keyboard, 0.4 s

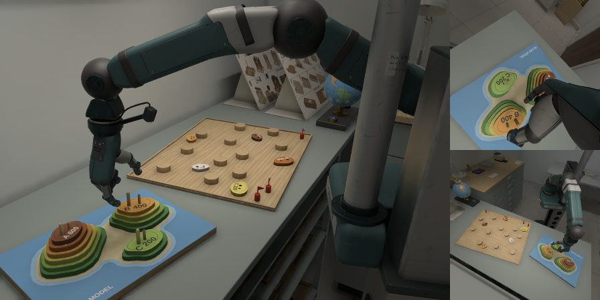R -197 411 726, 28 81 52, -45 59 -68, 43, tips 15 7 124, 15 86 126, 6 43 74. Base. Camera 541, 1 40 91, 100 -3 0

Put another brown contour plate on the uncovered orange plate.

> d51 w33 k7 q30 l15
